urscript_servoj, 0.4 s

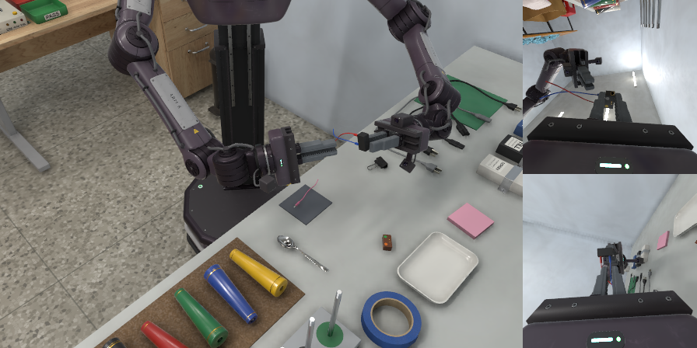R joints 69 7 -117 46 50 47 -4, 572 162 227, -7 99 12, 29 14 -95, 8. L joints 14 50 -18 81 -30 53 21, 580 241 237, 48 -86 20, 80 52 31, 17. Torso joints 764. Camera 1262 -36 850, -71 6 -70, 8 100 0
servoj([1.2083, 0.1199, -2.0432, 0.8073, 0.8732, 0.8208, -0.0730]) # right
rq_move(237) # right
servoj([0.2364, 0.8790, -0.3208, 1.4161, -0.5174, 0.9309, 0.3724]) # left
rq_move(215) # left
set_torso([0.764])

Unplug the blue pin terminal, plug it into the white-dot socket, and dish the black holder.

servoj([1.2070, 0.1670, -2.0427, 0.8339, 0.8904, 0.8456, -0.0712]) # right
rq_move(235) # right
servoj([0.1034, 0.8722, -0.1389, 1.4991, -0.5038, 0.6452, 0.5897]) # left
rq_move(254) # left
